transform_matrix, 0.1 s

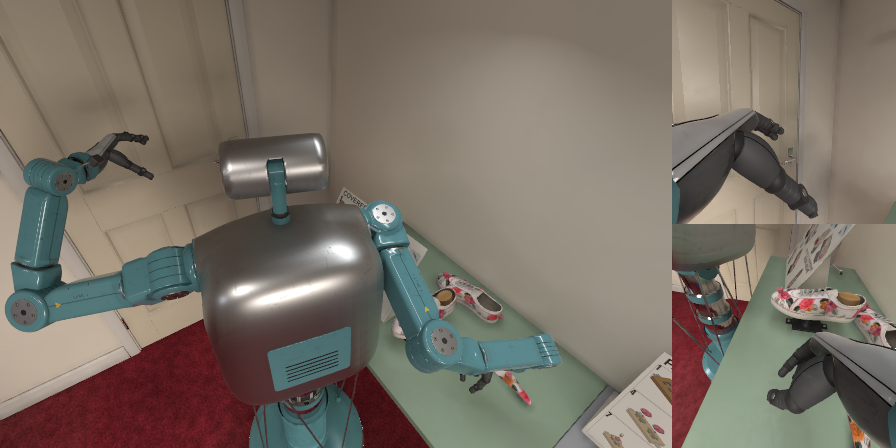R -241 -403 107, -25 47 -85, 95 -4 -30, 12, tips 15 27 124, 16 66 125, 6 44 74. L 397 276 563, 28 -76 -59, -91 -2 -41, 96, tips 15 12 123, 21 -106 124, 4 -106 125. Base. Camera -525 97 1038, 71 -27 -65, -34 -94 2
right matrix: 0.171 0.953 -0.250 -0.241 0.884 -0.037 0.466 -0.403 0.435 -0.301 -0.849 0.107; gripper: 0.012; thumb: 0.015 0.027 0.124; index: 0.016 0.066 0.125; middle: 0.006 0.044 0.074
left matrix: -0.299 -0.911 0.284 0.397 -0.651 -0.023 -0.759 0.276 0.697 -0.412 -0.586 0.563; gripper: 0.096; thumb: 0.015 0.012 0.123; index: 0.021 -0.106 0.124; middle: 0.004 -0.106 0.125
base: 0.000 0.000 0.000

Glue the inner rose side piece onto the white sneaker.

right matrix: 0.049 0.959 -0.280 -0.241 0.871 0.097 0.482 -0.441 0.489 -0.267 -0.830 0.070; index: 0.015 0.066 0.125
left matrix: -0.299 -0.911 0.284 0.397 -0.652 -0.022 -0.758 0.275 0.697 -0.412 -0.587 0.563
